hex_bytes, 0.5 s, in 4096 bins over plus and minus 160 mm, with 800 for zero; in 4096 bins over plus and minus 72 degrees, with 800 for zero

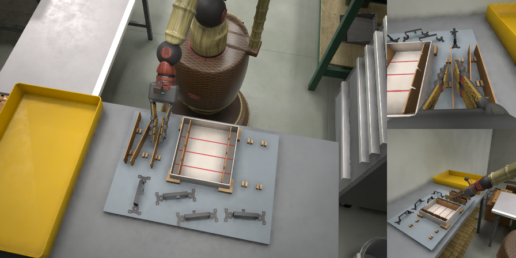R -116 1045 522, -15 61 -78, -98 1 19, 16. Base. Camera 1935, 0 88 47, 100 0 0

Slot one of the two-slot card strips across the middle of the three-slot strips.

7F080080F800800800FFF800800800
